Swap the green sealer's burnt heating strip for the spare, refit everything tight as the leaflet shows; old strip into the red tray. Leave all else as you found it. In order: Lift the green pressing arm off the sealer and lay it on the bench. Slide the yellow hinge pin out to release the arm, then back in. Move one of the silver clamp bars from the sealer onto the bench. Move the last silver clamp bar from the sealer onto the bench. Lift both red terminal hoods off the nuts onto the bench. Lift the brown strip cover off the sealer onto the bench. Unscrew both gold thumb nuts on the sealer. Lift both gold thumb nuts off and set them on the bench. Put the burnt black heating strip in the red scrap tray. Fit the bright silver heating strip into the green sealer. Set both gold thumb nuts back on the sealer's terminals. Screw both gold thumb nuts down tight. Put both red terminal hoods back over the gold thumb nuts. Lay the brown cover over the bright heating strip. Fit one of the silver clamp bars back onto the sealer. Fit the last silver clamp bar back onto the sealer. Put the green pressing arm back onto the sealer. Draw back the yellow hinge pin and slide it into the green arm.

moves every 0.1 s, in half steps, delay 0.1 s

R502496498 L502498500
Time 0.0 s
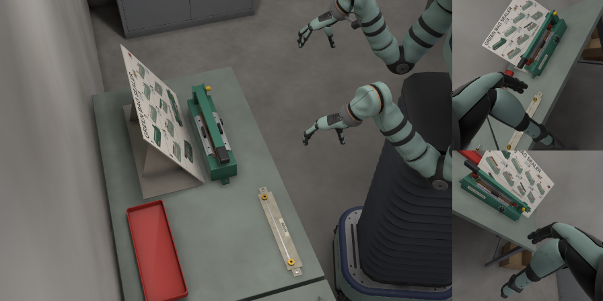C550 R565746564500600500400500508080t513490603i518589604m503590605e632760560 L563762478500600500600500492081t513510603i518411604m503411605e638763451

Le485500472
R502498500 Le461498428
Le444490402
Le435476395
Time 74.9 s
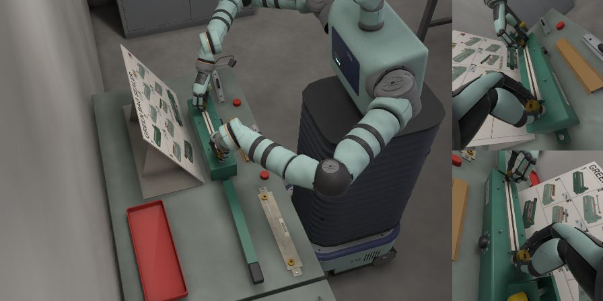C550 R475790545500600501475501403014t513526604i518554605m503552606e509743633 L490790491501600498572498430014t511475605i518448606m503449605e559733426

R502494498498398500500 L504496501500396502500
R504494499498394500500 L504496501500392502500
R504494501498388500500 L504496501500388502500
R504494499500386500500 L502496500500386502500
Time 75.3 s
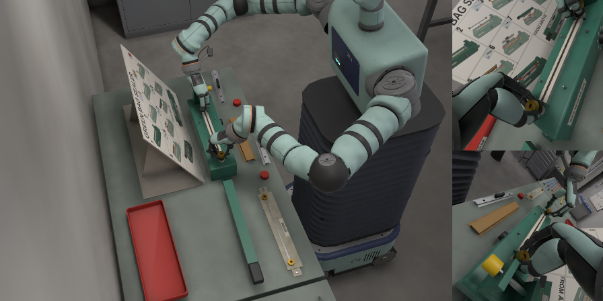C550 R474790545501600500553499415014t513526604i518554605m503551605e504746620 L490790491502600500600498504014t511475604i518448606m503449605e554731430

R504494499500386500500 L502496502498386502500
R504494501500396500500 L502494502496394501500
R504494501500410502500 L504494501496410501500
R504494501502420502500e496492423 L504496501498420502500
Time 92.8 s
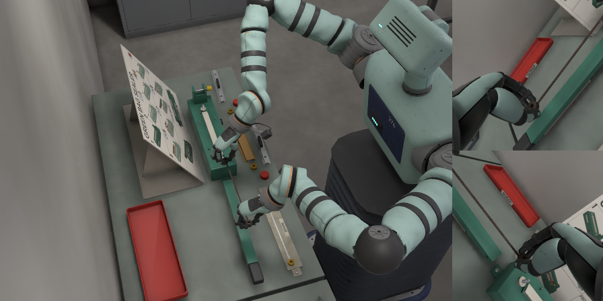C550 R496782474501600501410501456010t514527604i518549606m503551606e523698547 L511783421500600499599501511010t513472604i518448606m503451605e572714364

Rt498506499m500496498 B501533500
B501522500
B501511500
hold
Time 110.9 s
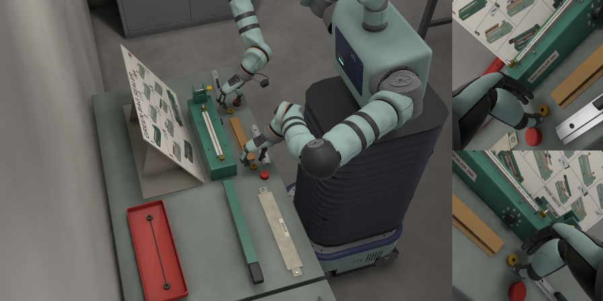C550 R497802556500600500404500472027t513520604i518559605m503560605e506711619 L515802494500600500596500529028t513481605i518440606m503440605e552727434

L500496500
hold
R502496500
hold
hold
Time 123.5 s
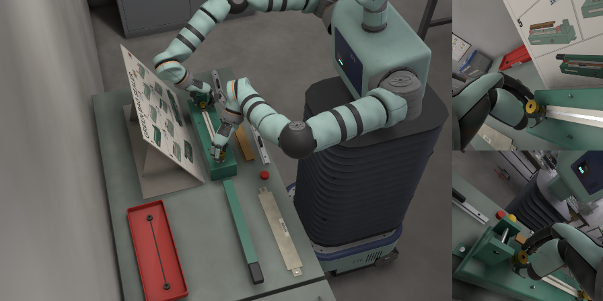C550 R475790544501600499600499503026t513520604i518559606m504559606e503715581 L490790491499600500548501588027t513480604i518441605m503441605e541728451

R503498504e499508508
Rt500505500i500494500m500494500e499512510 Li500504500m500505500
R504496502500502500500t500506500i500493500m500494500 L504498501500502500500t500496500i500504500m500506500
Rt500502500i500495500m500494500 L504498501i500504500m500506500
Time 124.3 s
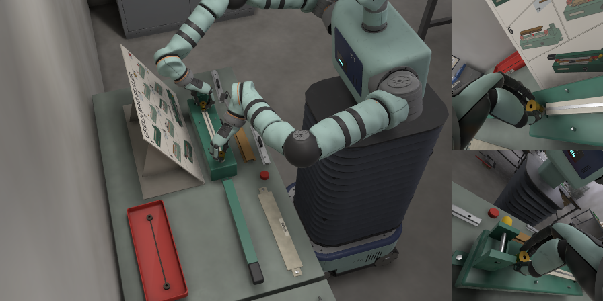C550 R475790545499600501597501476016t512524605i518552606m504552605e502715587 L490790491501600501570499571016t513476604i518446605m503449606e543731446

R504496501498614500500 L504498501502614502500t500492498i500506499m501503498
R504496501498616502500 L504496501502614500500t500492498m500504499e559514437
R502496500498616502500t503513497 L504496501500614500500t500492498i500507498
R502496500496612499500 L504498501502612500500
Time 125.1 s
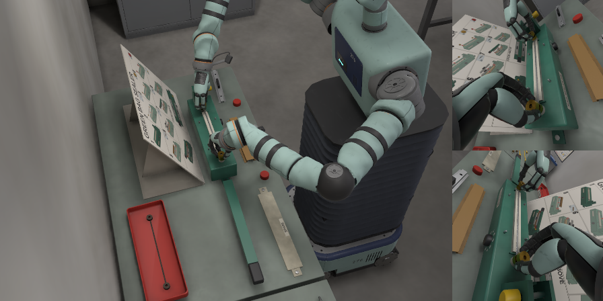C550 R475790544500600500457500410014t512525605i518551605m503552605e510691607 L490790491501600499557499418014t513474604i518447605m503449605e560739427

R500496502502568502500e511466443 L502496500502570502500
R499496504504556501500e505484460 L504496502500558502500
R501496504502552500500t502509498i500495499m500496499 L504496502500552500500
R501496504500560502500t501510497i500494498e499500476 L502496502500560500500
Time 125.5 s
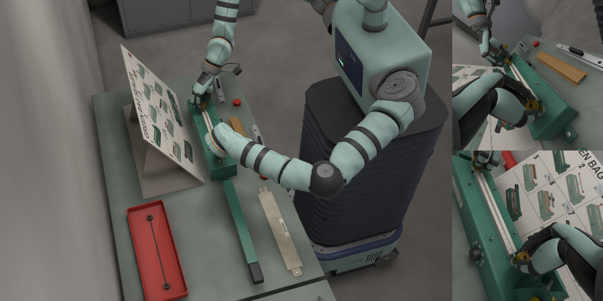C550 R475790544500600500424500435014t513525605i518551606m503552605e511686599 L490790491501600500518500402014t513474604i518447605m503448605e556742431

R500496502498584502500t501511496i499492497m500495498e490518483 L504496501498584500500
R499498504498604502500e480536481 L504496501498604500500
R501498504500612500500e475550477 L502496502500610500500
R503496504502598500500t500512497e480544465 L504496501500598502500
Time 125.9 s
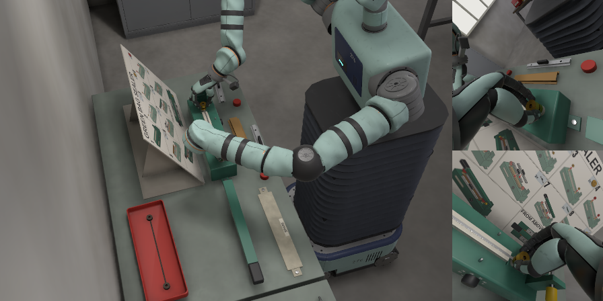C550 R474790544499600499400499497014t514525605i518551605m503552605e510689595 L490790490501600500453501412014t513474604i518447605m503448605e546742444

R505496505502556500500t499512497 L504496501500556502500
L504496501498518500500
hold
hold
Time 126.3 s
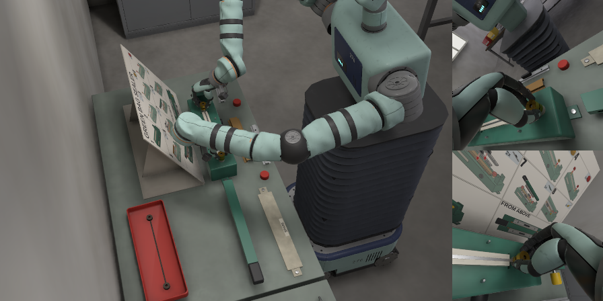C550 R474790544499600500405499532013t514526605i518552606m503552605e508694590 L490790490501600501424501434014t514474604i518447605m503449605e539740456

Rt499507498i500494498m500497499 L504496501498498502500t500494499i499504499m500502499
R504496502500490498500t500502500i500499500m500499500 L504496501498490502500t500499500i500501500m500501500
R504496502500450498500t500499500i500501500m500501500 L504496501498450500500t500501500i500499500m500499500
R504498502500406500500t500498500i500501500m500501500 L504498501500408500500t500502500i500499500m500499500
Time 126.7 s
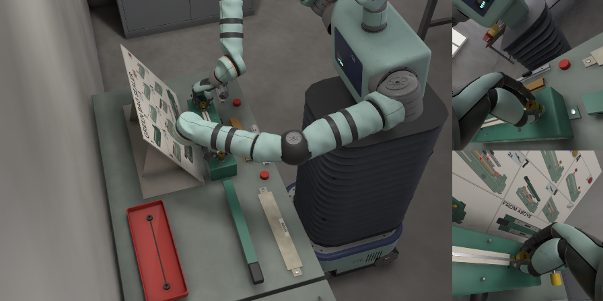C550 R475790544500600500403500525015t514526605i518553606m503553606e507694590 L490790491500600500430500428016t514475604i518446605m503448606e540740455

R504498502500388500500t499498500i500501500m500502500 L504498501500390500500t500502500i500498500m500498500
R504496502502384500500t499498500i500502500m500503500e506518592 L504496501500386500500t500502500i500497500m500497500
R504494502500382500500t499496499i500505499m500505499e513496556 L502496500502384502500t501502500m500497500
R506492501500386500500 L502498500502388502500m500497500
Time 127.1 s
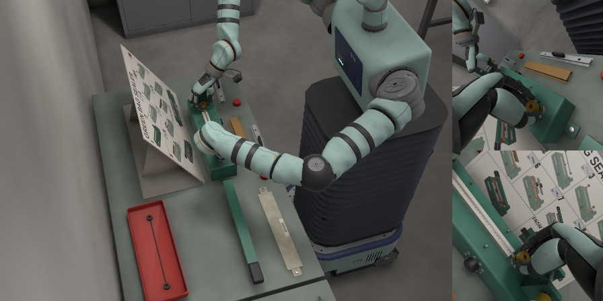C550 R475790544500600501422501437021t514522605i518556606m503557605e508697613 L490790491501600499517498401021t513478604i518443605m503445606e555742433

R504490501498410500500t499497500i500503500m500502500 L502498500502412500500t500501500m500496500
R498486498496436501500t499499500e511454433 L502496500504438501500t499501500i500499500
R498488500498446502500e503482458 L502496500502450502500
R503494504502448500500i500499500e497502477 L502498502500452502500e503478492
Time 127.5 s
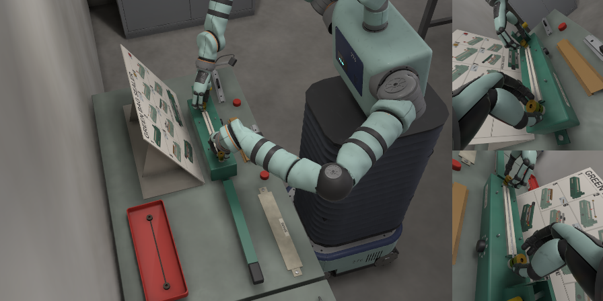C550 R475788543499600500467499405026t513520604i518559606m503559605e511689604 L490790490501600500566500424025t513479604i518442605m503441606e561738426

R503496504502438500500e489518489 L502496502500440500500
R504496501500416500500e478544499 L504496502500416498500
R504498501500398498500e471570508 L504498502498398498500i499500500
R501500504502390498500e466586498 L500498502498388500500e478502515
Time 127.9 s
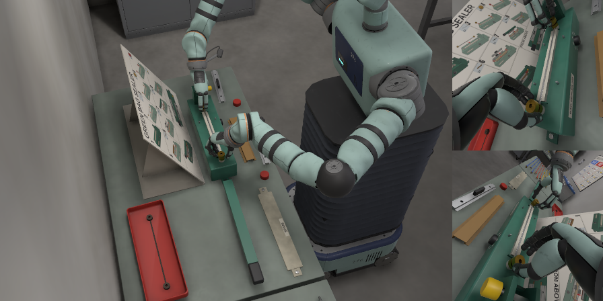C550 R475787543499600500518500402026t513520604i518559606m503559605e508693603 L491790491502600500594498465025t513479604i518442605m503441606e560734426

R499502508502388500500 L498496502500384502500
R501502506502388500500 L500496502498384500500
R504504502502386500500 L502496500498386500500
R504504501502386500500e496556409 L502496500496386499500e434464588
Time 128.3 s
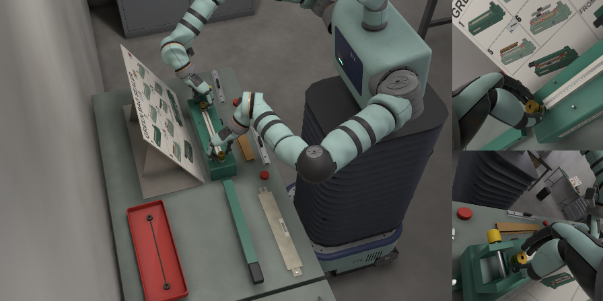C550 R474789545499600500591501459026t513520604i518559606m503559605e502710591 L490790491501600502581498558026t513479604i517442605m503441606e547733440

R506504499502404498500 L504496501496404499500
R506502499500448498500 L504494501496448499500
L504494502498484500500
R506496501
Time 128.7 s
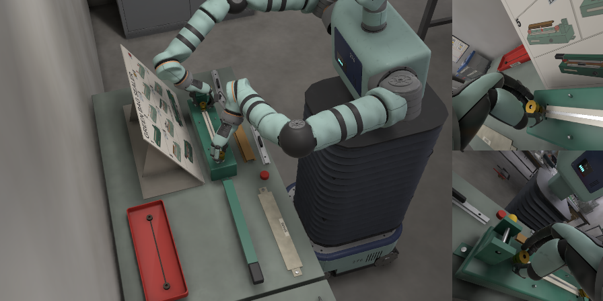C550 R475790545500600500600500502026t513520604i518559606m503559605e503715582 L490790491500600500548500588026t513479604i517442605m503441606e541727451

hold
hold
hold
L502498500
hold
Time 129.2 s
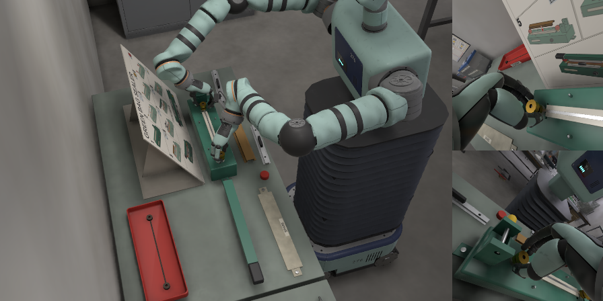C550 R475790545500600500600500502026t513520604i518559606m503559605e503715582 L490790491500600500548500588026t513479604i517442605m503441606e540727451

hold
Rt500501500i500497500m501498500 Lt500499500i500502500m500502500
R504496502t500504500i500494500m501495500 L502496500t500495500i500505500m500506500
Ri500494500m500495500 L502496500500502500500
R502496500500502500500t500504501i500493500m500495500 Lt500496500i500505500m500506500
Rt500504501i500493500m500495500 L502496500500502500500t500501500m500506500
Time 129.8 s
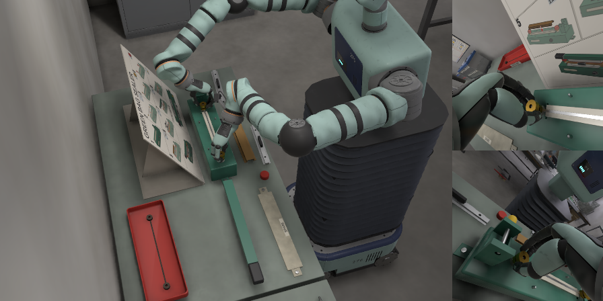C550 R475790545500600500600500502018t513523604i518554606m503554605e503715582 L490790491501600500549500587018t513476605i517445605m503446606e540727451

R504498501500510500500t500499500i500498499m500494500 L502496500500510500500i501500500m500506500
R504498502500550502500t500503499i499495498m500499499 L504498501500550500500t500497499i500503499m500501499
R504498502500590502500t500508498i499493498m500499499 L504498502502592500500t500492498i500505498m501502498
R502498502500610500500t501513497i499491498m500498498 L504498502502610500500t501489498i499508498m501502498
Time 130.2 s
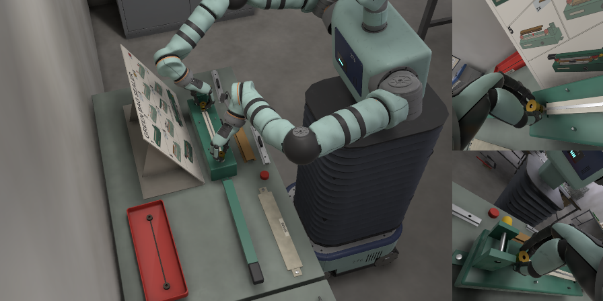C550 R475790545499600501597501476016t513523605i518552606m503552606e502714586 L490790491501600500570499571016t513476604i518446606m503449606e543729447

R502496500498616500500t501514496i499490497m500496498e506472592 L504498501500612502500t500490497i500509497m501504498
R502496500498616502500t501512497m500495498 L504498501500614502500
R502496500498616502500 L502496500502614500500
R500496500498612500500 L502496500502612500500
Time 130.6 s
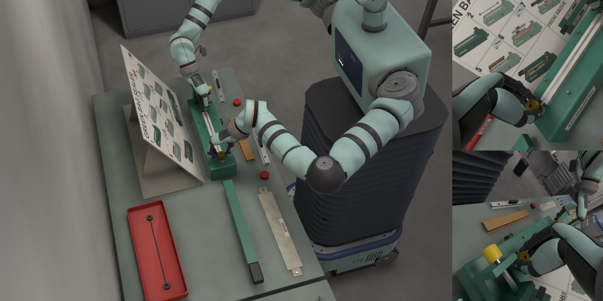C550 R475790545499600501545502411014t512525605i518551606m503552605e504707606 L491790491501600499600499493014t513474604i519446605m504448605e556737430

R500496500498610500500 L504498501502610500500i499508498
R500496498498610502500 L502496500502608500500
R502496498498608502500 L502496500502606500500
R500494500498598502500e517446430 L502496500502598498500
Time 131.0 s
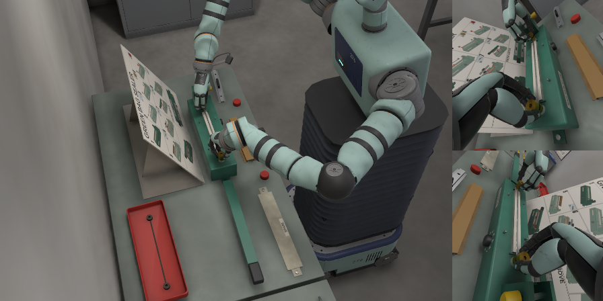C550 R475790544500600500463500407014t512525605i518550606m503552605e509694609 L490790490500600499562499422014t513474604i519446605m504448605e561737426

R500496502500588502500e512468439 L502496500502590500500
R499496504502586500500e507484446 L504496501500586500500
R499496504500594500500e497504457 L504496501500594500500t501491498
R499496504500606502500e486526470 L502496502500606500500
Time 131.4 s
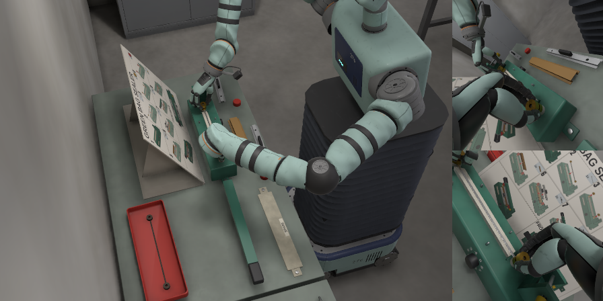C550 R474790544500600499408500461014t513524605i518550606m503552605e511686595 L490790490501600500487501401014t512474604i519447606m504448605e550742437

R501496504502612502500e477544473 L504496502498612502500
R503496504502606500500e480544465 L504496501498606502500
R505496505500564498500 L502496500498566500500
R506496503500522500500 L504496501498522500500
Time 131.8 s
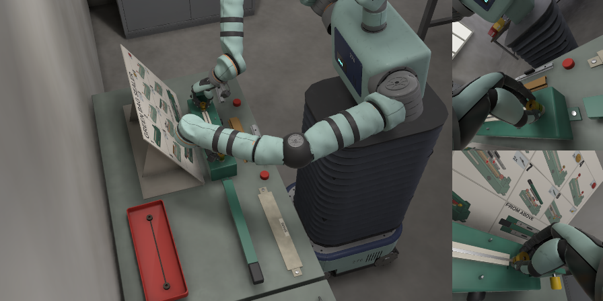C550 R474790544500600500405500530014t513525605i518551606m503552605e508693589 L490790491501600501426501433014t514474604i519447606m504449605e540740455

R506496503
Lt500493498i499507498m500503499
Rt500509498i500493498m500496499 Lt500496499i499505499m500502499
Rt500503499i500498499m500499499 Lt500499500i500502500m500501500
R506498503502488500500t500499500i500501500m500501500e492514517 L504496499498492500500t500501500i500499500m500499500
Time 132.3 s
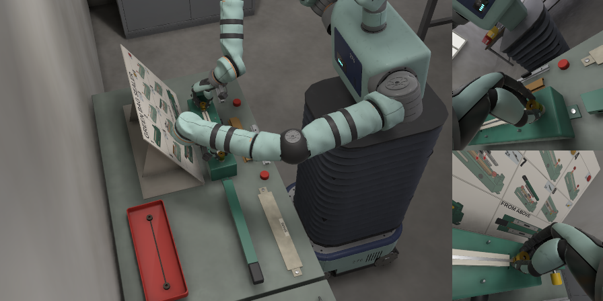C550 R474790544499600500405499532014t513525605i518551606m503552606e508693588 L490790491500600500425501434015t514475604i518446606m503449605e539739456

R506498501502448498500t500498500m500501500e483532570 L506498501498452500500t500501500e523524463
R504498502500408498500t500497500i499501500m500501500 L506498501500408502500t500502500i500498500m500498500
R502496502500388500500t500497500i499501500m500502500 L504498499500388502500t500502500i500497500m500497500
R504494501500384500500t500495500i500506499m500505500e508516592 L502496498500384500500t501503500i500496500m500496500
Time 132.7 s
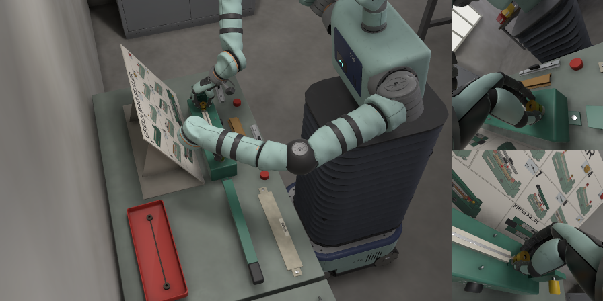C550 R475790544500600501401501486019t513523605i518555606m503554606e506699607 L490790491500600499463499407019t513477605i519445606m503447606e548744441

R506494503500386500500t500497500e513496554 L502496500502386500500
R506492503498388500500i500504499e516460498 L502496500502392502500t500501500
R502490500498410500500i500501500e515440444 L502496500504414502500m500497500
R496486498496436501500i500499500e511452431 L502498500504438502500t499500500
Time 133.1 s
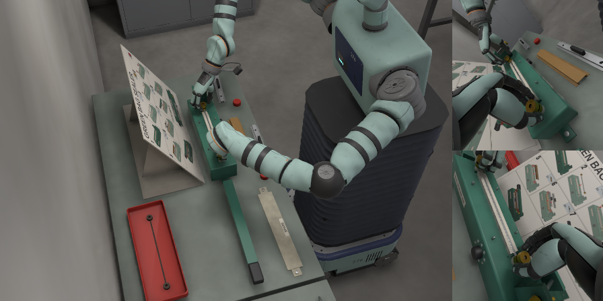C550 R476790544500600501436501423027t513520605i518559605m503559606e509695612 L491790491501600498536498407024t514480605i519441606m503444605e558743430

R498488498498446502500e504480456 L502498500502448500500i499500500
R505496505502448498500 L502496502500450500500
R503496506500442500500e489518489 L501496504500442500500
R504496502500418500500e480542499 L504496502500418500500e496498503
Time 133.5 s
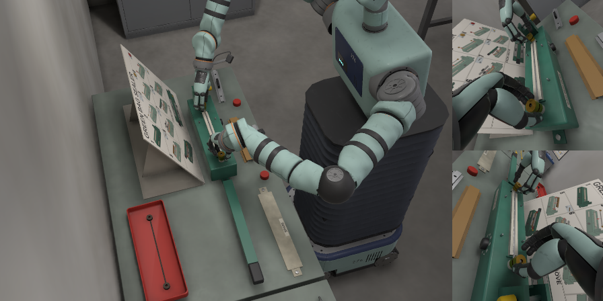C550 R475788543500600500476500403027t513520605i518559605m503559606e510689603 L490790490500600500572499430026t513480605i518441606m503441605e561740426

R504496501500398500500e471566504 L504496502500398500500
R501498504502390500500e466586500 L500498502500390500500e482506514
R499502506502388500500e471584474 L498498500500386500500
R501504508502388500500 L500496502498384500500
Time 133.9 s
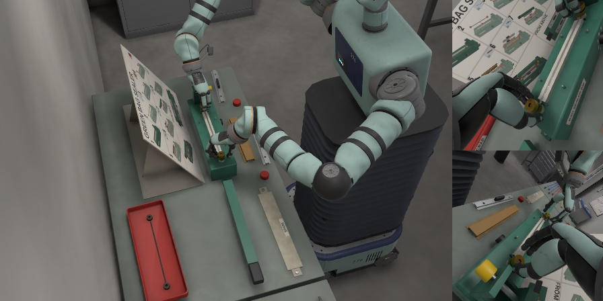C550 R475788543499600500547500412027t513519605i518559605m503559606e505701604 L491790491501600501600499494026t513480605i518441606m503441605e558740429

R503506504502386498500 L502498502498384500500
R504504501502386498500 L502496500498386500500e432452586
R506504499502402500500e501542417 L502494500496400499500
R506500499502444500500 L504492499496442499500
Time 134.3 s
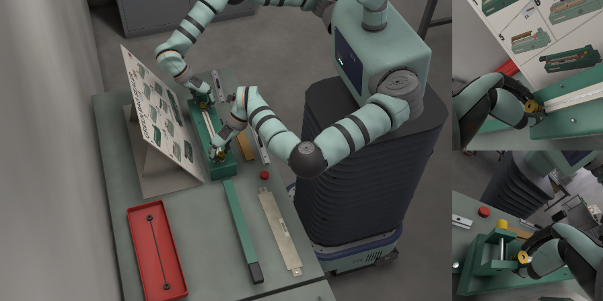C550 R474789545500600500598500478027t513519605i518559605m503559606e502713587 L490791491500600502568499573026t513480605i518441606m503441605e545734444

hold
hold
L502496500
Rt500505500i500496500m501495500 Lt499496500i500506500m500504500
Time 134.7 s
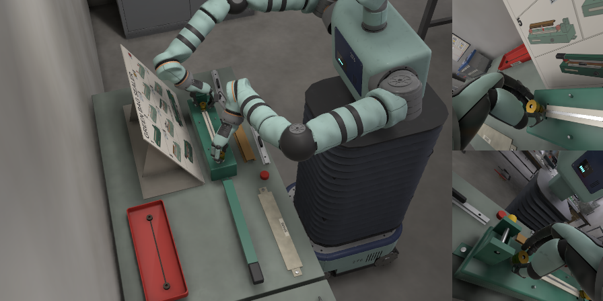C550 R475790544500600500600500503027t513519605i518559605m503559606e503715582 L490790491500600500548500588026t513480605i518441606m503441605e541730450

R502498502t500507500i500494500m501494500 L502498502t499495500i500507500m500506500
R501498504498502500500m500494500 L502496502500502500500t500495500i500507500
Rt500506500i500494500m500494500 Lt500498500i500507500m500506500
R506496501500502500500t500500499i500499499m500494499 L502496500500502500500t500501500i500502499m500506500
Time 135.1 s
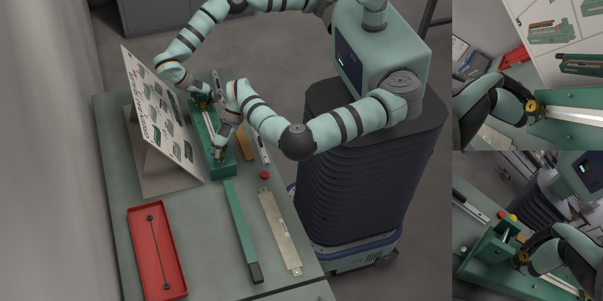C550 R474790545500600500600500502017t513524605i518554606m503553606e502715583 L490790491500600500549500587017t512477605i518447606m503447606e541730450

Rt500504499i500497499m500498499 Lm500506500
R504498502500516502500t501510497i500495498 L504498502500516500500t501495499i500506498m500501499
R504498502500558502500t501514496i500493498m500498498 L504498502500560500500t501490498i500509498
R504496502500596500500t502514496 L504498502500598500500t501487497i499511498m500502498
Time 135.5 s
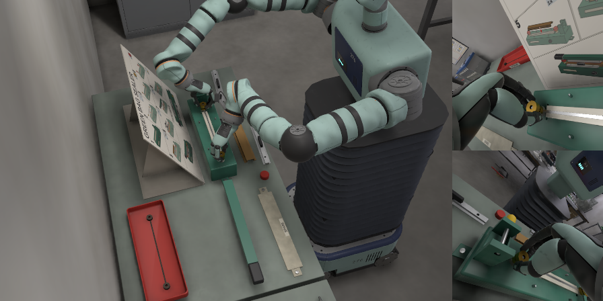C550 R475790545499600500600501490015t512525605i518553605m503552606e502714588 L490790491501600500559500581016t513477605i518448606m503449606e544733445

R504496502498612500500i499493498 L506498503500610500500t501487496i499512496m501503498
R504496501498616500500t503512497m500496499e508472592 L506498503502614500500i499512496
R504496501498616500500 L504498501502616500500t501489497m501504498e559510437
R504496501498614500500 L504498501502616500500
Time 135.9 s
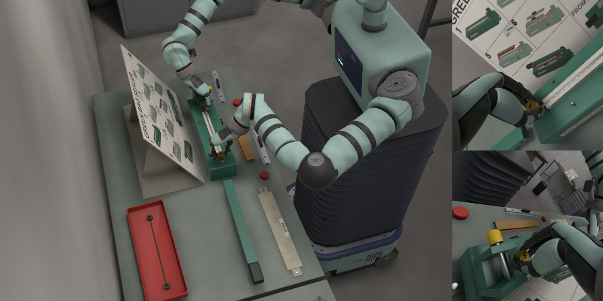C550 R475790545499600501568501427014t512526604i518553605m503552605e503710604 L490790491501600500598499522014t512475604i518448606m504449605e554739433

R504496501498612500500 L504498501502612500500
R504496499498610500500 L504498499502610500500
R504496497498612500500 L504496499502610500500
R504496497498608500500 L502496498502608500500
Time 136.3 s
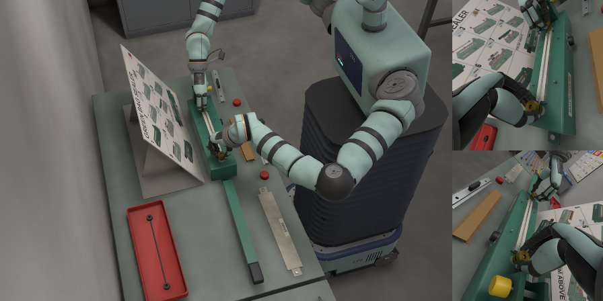C550 R475790544500600501490501401014t512525605i518553605m503552605e508698612 L490790491501600499580498441014t512475604i518448606m504449605e561738426

R502496498498592502500e515452431 L502496498504594501500
R502496500500578502500e509476447 L502496498504578501500
R502496502502574500500e506484450 L502498498502572500500
R502496500502586500500e500500456 L502498498500584500500
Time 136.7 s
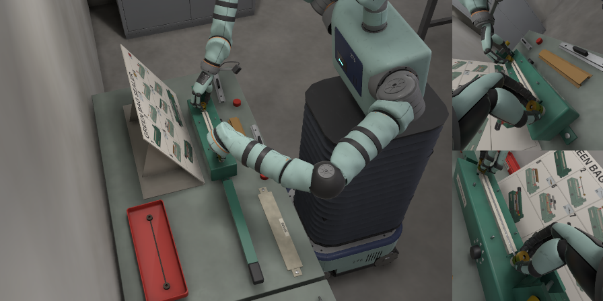C550 R475790544500600499422499437014t512525605i518553605m503551606e512686597 L490790491501600500515500401014t512476605i518448606m504449605e554743434

R500496498502602500500e488522466 L502498498498600502500
R500498500500610500500e480540469 L502498498500610502500
R502498500500610500500e476552471 L502496498500610500500
R504498501502574500500e480544479 L502496498498574500500t502488496m500503499
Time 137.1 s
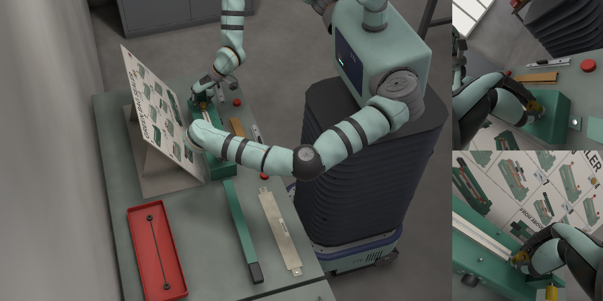C550 R474790544499600499400500509014t512525605i518552605m503551605e508693591 L491790491500600501442501419014t512476605i518449606m504449605e541741453

R504496501502528500500t503513496m501498499 L502498500496530499500
hold
L502496498498500502500
L502496498
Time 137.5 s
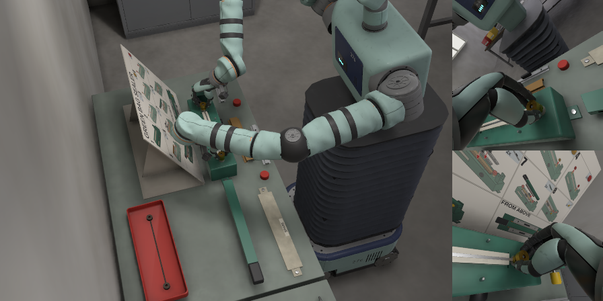C550 R475790544500600500405500531014t512526605i518553605m504552606e507694590 L490790491501600500424501435014t513475604i518448606m504449605e539740457

hold
hold
hold
R500496500500502500500
hold
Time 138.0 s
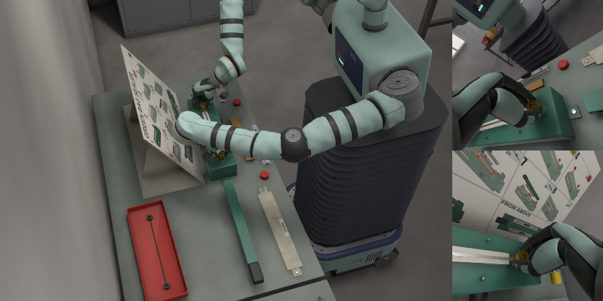C550 R475790544499600500405499531014t513526605i518553605m504552606e507694590 L490790491501600500424501435014t513475604i518448606m504449605e539740457

hold
Rt502510497 Lt500490498i499510497
R500496498500490500500t501504499i500497499m500499499 L502498498498490500500t500496499i500504499m500501500
R500498498500450500500t500499500i500501500m500501500 L502498498498448500500t500501500i500499500m500499500
R502498500500408500500 L502498500500406500500i500499500m500499500
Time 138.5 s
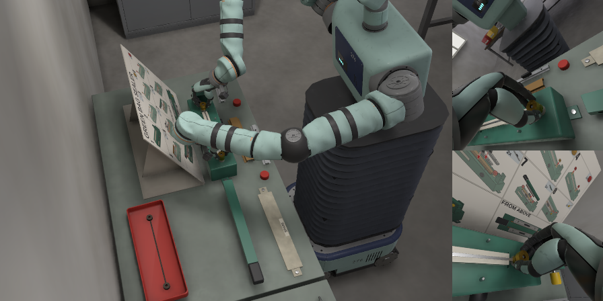C550 R474790544500600500403500524015t513525605i518553605m504552605e507695594 L490790491501600500430500428015t513476604i518448606m504449605e541741452

R504496501500390500500t500499500i500502500m500502500e501518603 L502498500500390502500t501502500i500498500m500498500
R504496501500386500500t500499500i500503500m500503500 L504496499500386502500t501502500i500498500m500498500
R504494501500386500500t499496500i500505500m500505500e513494556 L504496499500384500500t500504500i500495500m500495500
R504490501498390498500i500503500m500505500 L502494500502388500500t500503500i499493499m500494500
